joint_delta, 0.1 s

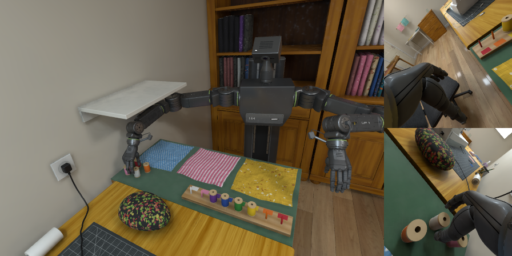R joints 77 83 -85 66 106 -47 -24, 502 -608 52, -1 0 -100, 100 1 -1, 55, tips 13 5 105, 20 72 106, 5 73 106, -9 34 55, -18 33 50. L joints 76 60 -69 119 57 -80 57, 522 223 124, 0 0 -100, -100 0 0, 81, tips 13 10 103, 18 -89 104, 3 -90 105, -11 -90 102, -24 -88 86. Torso joints 562. Base. Camera 1212 -49 673, -85 -29 -45, -28 96 -9

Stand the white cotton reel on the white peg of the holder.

R483495495495512520491501t500500500i500500500m500500500r500500500l500500500 B500500500
